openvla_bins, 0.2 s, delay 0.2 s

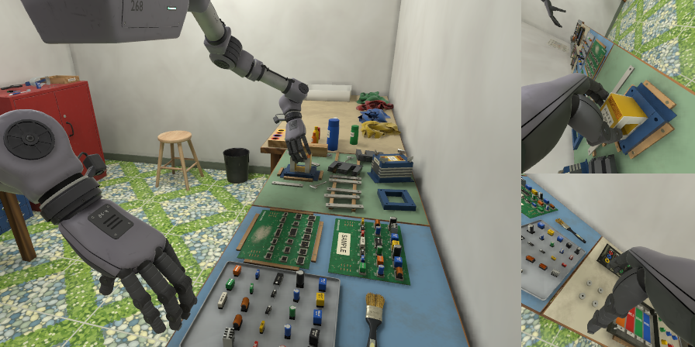R -149 157 441, 2 92 39, 96 9 -25, 96, tips 15 -12 123, 26 105 124, 5 106 125, -16 106 122, -40 102 103. L 149 -65 1300, 40 88 27, 30 -40 86, 50, tips 16 -14 124, 23 -79 125, 5 -79 126, -13 -77 122, -33 -73 110. Base. Camera 1316, -2 -92 -40

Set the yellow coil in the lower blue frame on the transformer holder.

128 128 128 128 128 128 255 128 128 128 128 128 128 128 128 128 128 128 128 128 128 128 128 128 128 129 129 126 93 128 128 128 128 128 128 128 128 128 128 128 128 128 128 128 128 128 128
